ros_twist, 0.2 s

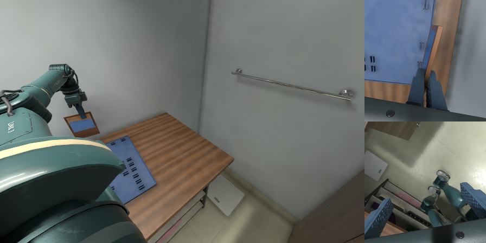R 370 -278 372, -1 -1 -100, -76 -65 1, 110. L 209 796 230, 0 -1 -100, 34 94 -1, 6. Base. Head 40 34. Camera 97 57 573, 63 53 -56, 64 -77 0

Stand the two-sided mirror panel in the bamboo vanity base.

right_twist: {linear: {x: 0.000, y: 0.000, z: 0.000}, angular: {x: 0.00, y: 0.00, z: 0.00}}
right_gripper: {position: 0.110}
left_twist: {linear: {x: -0.106, y: 0.040, z: 0.043}, angular: {x: 0.01, y: 0.00, z: -0.07}}
left_gripper: {position: 0.000}
cmd_vel: {linear: {x: 0.000, y: 0.000}, angular: {z: 0.00}}
head: {pan: 0.00, tilt: 0.00}
